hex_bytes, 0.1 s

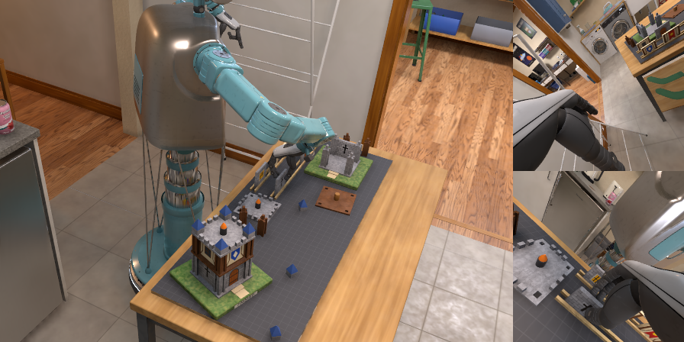R 156 981 1394, 0 100 0, -89 0 45, 21, tips 15 28 124, 23 65 125, 7 65 125. L -53 825 2112, 0 100 0, -100 0 7, 64, tips 15 8 124, 15 -100 126, 6 -43 74. Base. Camera 1059, 4 57 82, 100 -7 0

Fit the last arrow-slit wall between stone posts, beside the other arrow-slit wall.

800800800800800800DBB80181B8008007E78008007E1800800800800800800800550800800800800800800800800800800800800
